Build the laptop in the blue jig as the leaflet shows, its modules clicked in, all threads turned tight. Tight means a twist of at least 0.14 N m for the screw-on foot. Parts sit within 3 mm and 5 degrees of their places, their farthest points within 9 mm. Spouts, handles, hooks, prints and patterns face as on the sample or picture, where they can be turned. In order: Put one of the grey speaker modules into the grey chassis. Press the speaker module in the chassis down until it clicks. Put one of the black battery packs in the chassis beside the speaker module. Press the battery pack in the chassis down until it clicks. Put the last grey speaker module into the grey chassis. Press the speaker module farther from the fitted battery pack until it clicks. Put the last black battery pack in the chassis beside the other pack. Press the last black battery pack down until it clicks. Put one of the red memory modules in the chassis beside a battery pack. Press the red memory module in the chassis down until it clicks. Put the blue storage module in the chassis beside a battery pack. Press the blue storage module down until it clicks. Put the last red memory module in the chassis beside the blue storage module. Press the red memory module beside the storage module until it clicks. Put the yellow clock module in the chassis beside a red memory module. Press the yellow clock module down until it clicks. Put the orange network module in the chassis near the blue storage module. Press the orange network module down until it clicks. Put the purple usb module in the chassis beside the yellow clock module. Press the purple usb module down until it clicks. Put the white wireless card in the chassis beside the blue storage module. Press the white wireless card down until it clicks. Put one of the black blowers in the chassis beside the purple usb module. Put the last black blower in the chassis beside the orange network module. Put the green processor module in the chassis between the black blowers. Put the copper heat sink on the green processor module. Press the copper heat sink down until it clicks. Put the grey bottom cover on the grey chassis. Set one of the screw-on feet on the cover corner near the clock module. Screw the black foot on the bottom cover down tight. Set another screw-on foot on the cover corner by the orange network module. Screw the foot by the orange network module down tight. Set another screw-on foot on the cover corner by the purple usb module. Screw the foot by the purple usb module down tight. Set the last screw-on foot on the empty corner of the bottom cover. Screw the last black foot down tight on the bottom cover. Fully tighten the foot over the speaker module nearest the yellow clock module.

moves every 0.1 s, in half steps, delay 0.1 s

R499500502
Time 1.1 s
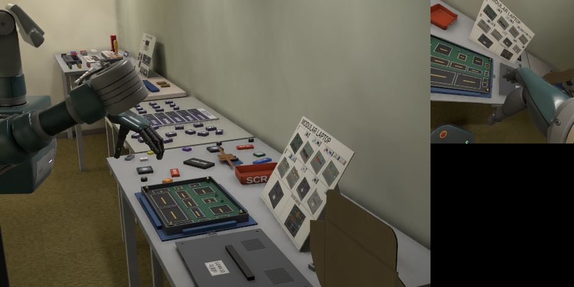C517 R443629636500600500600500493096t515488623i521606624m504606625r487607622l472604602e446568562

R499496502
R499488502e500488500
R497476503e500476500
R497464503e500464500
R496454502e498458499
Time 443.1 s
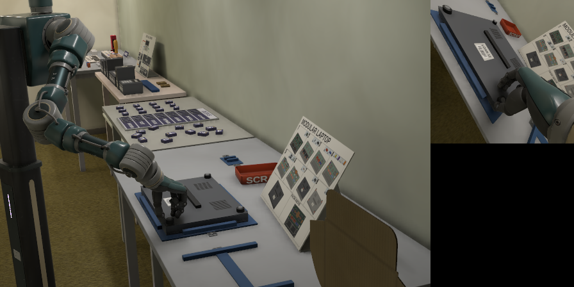C517 R463673640503600502565497576034t515520625i524568625m506569625r490540566l478539559e378607654

R550500492t500505499
R533500465t497505499
R506500451
R473500457t495498500
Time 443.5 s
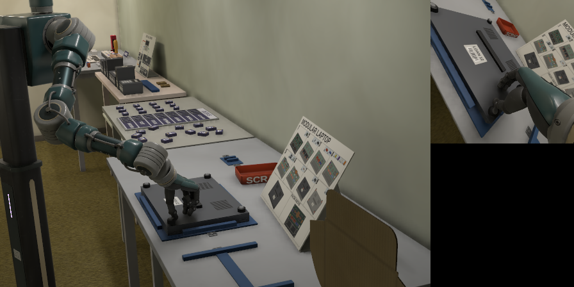C517 R471673638503600503565496576024t518529623i524568625m506569625r490540566l478539559e387607653

R448500479t497495501
R446500510t498494501
R459500539t503494501
R487500551t506498501e475504506
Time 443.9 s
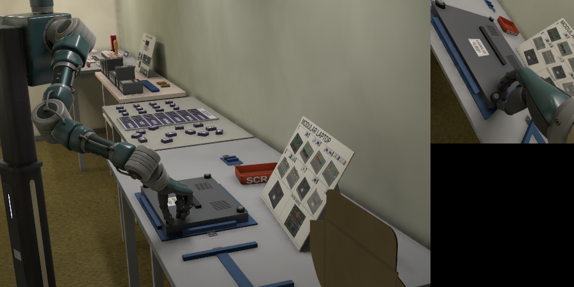C517 R464673635503600502565496576031t509523624i524568625m506569625r490540566l478539559e379607654

R524500547t506502500
R546498522t504504500
R552500493t501506500
R533500465t498505500
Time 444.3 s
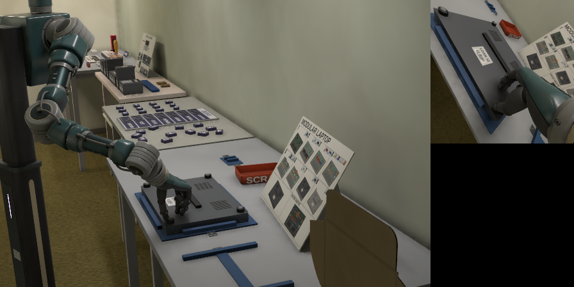C517 R468673642502600502565497576031t519522625i524568625m506569625r490540566l478539559e383607654

R506500451t495502500
R473500457t495498500
R448500479t496494500
R446500510t499493501
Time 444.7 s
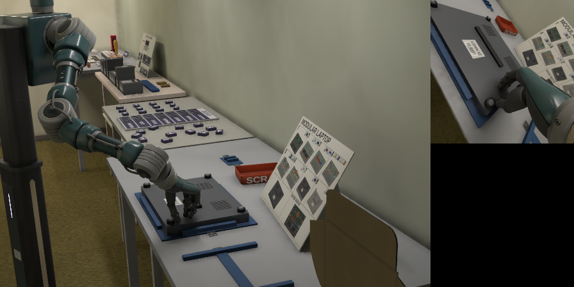C517 R469673634503600502565496576023t514530624i524568625m506569625r490540566l478539559e384606653

R459500539t503494501
R489498552t506498501
R521500548t506502500
R545500524t504504500
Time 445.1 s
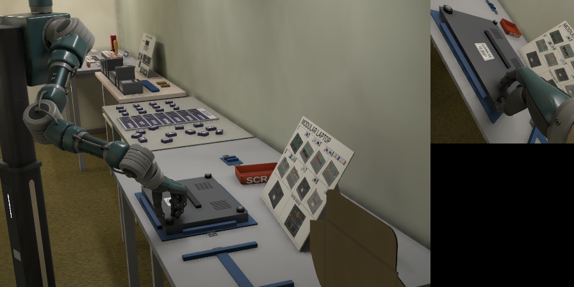C517 R462673640503600502565497576033t515520625i524568625m506569625r490540566l478539559e377607654

R550500492t501505499
R535500464t497505499
R506500451t495503499
R474500459t495499500
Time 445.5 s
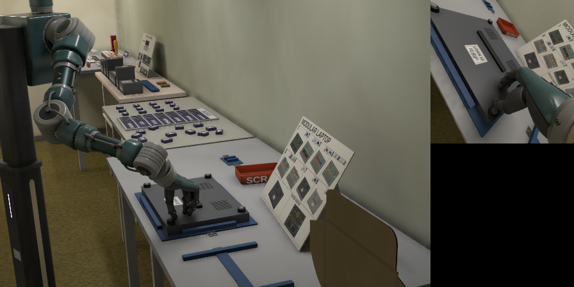C517 R471673638503600503565496576024t518529623i524568625m506569625r490540566l478539559e387607653

R449500480t497495501
R444500509t499493501
R457500537t503493502
R487500551t506497501
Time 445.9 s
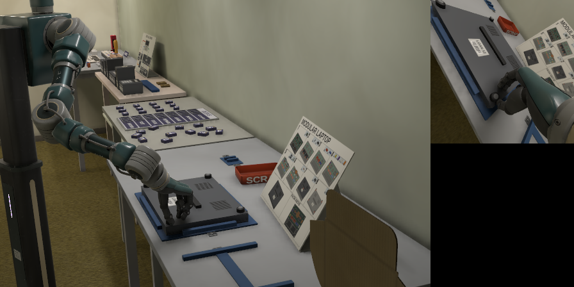C517 R464673634503600502565496576030t509523624i524568625m506569625r490540566l478539559e379607654

R522500549t506502501
R545500524t504504500
R550500492t501507499
R533502465t498506499
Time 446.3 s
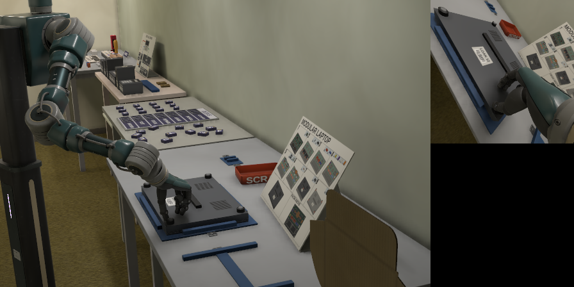C517 R467673642503600502565497576031t520522625i524568625m506569625r490540566l478539559e382608654

R509500451t494504499
R476500457t493499500
R449500480t495495501e472490493
R444500509t498493501
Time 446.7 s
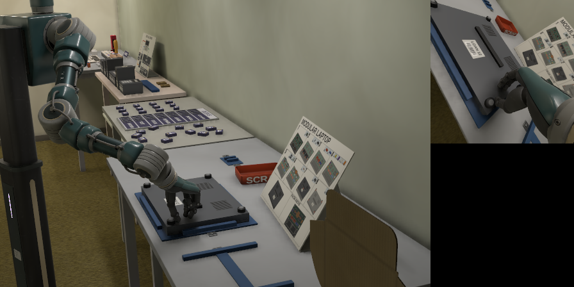C517 R469673634503600503565496576022t514531623i524568625m506569625r490540566l478539559e384606653

R455500536t502492502
R481500549t509492502
R509504549t515496502
R531508528t519502502
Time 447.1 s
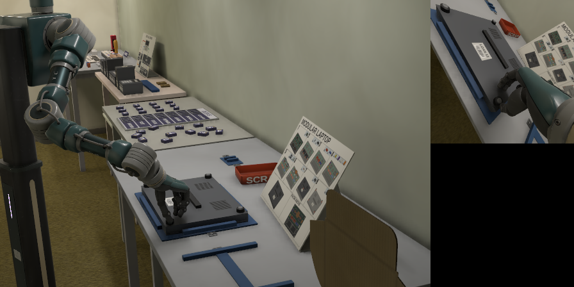C517 R464672639504600501564497576036t497517623i524568625m506569625r490540566l478539559e378607653

R542508503t524510502
R530510478t526519501
R506510464t522525499
R478510467t515528498
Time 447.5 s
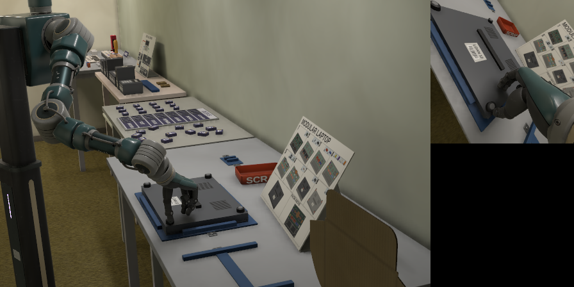C517 R470671637502600501565498576045t517509625i524568625m506569625r490540566l478539559e386606652

R451508484t509526497
R447506499t506520496
R461506507502502501500t506514497
Rt509507498
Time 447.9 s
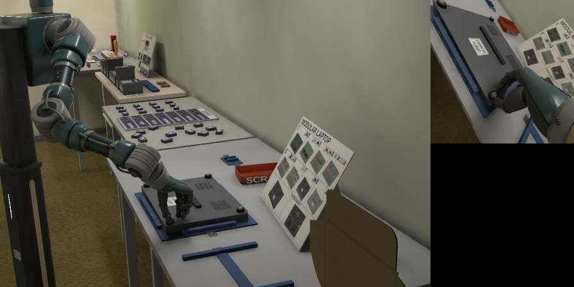C517 R464671632503600501564497577021t517533623i524568625m506569625r490540566l478539559e381605652

Rt508504499
Rt506502500
Rt505500500
Rt505498501
Rt504497501
Rt504496501
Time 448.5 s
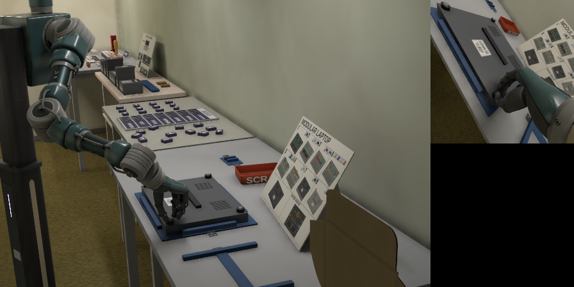C517 R463671633502600502565497576021t518532623i524568625m506569625r490540566l478539559e381605652

Rt503495501
Rt503494501
Rt502493502
Rt501493502
Rt499495501
